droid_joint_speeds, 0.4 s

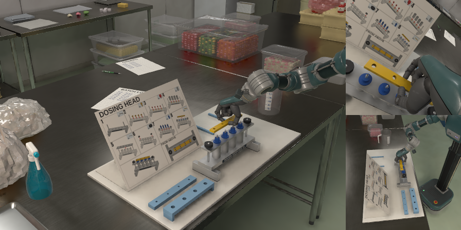R joints 39 40 -52 118 18 -98 83, 524 -137 165, 7 8 -99, 87 -49 2, 9, tips 18 29 107, 18 62 108, 6 45 62, -10 43 56, -21 41 51. Torso joints 777. Base. Camera 412 1161 861, 21 -87 -45, -97 -23 -1

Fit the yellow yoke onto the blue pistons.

[-0.03, -0.01, -0.01, 0.05, -0.01, -0.04, 0.03, 1.00, 0.000, 0.000, 0.000, 0.000, 0.000, 0.000, 0.000, 0.000, 0.000, 0.000, 0.000, 0.000, 0.000, 0.000, 0.000, 0.000, 0.000, 0.000, 0.000]
